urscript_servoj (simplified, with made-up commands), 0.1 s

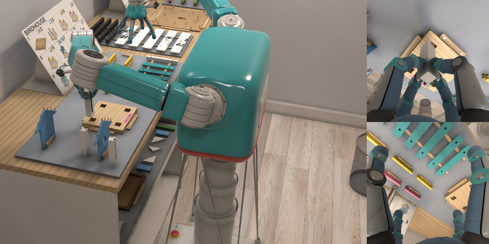R joints 95 79 -72 108 109 -95 -39, 429 -310 245, 0 1 -100, 0 100 1, 126, tips 0 -73 123, 72 0 123, 0 72 123, -72 0 123. L joints 105 30 -90 79 -72 79 63, 492 39 152, 1 0 -100, 100 -8 1, 11, tips 0 13 121, 12 0 122, 0 -12 121, -12 0 121. Torso joints 391. Base. Camera -193 1414 1083, 19 -80 -57, -97 -26 4
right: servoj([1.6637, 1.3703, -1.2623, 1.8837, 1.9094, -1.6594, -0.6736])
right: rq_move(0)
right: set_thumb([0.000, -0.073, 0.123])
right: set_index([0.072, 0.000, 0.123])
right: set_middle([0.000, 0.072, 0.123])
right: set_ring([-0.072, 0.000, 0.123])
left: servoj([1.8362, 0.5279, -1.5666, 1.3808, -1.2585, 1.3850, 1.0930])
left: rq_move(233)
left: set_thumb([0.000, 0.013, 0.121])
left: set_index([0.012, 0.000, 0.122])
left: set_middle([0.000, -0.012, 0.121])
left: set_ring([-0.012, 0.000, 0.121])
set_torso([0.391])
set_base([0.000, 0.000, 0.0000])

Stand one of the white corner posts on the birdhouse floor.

left: servoj([1.8277, 0.4824, -1.5807, 1.3576, -1.2664, 1.3628, 1.1832])
left: rq_move(255)
left: set_thumb([0.000, -0.002, 0.112])
left: set_index([-0.011, 0.001, 0.107])
left: set_middle([0.000, 0.009, 0.107])
left: set_ring([0.009, 0.001, 0.107])
set_base([0.000, 0.000, -0.0005])
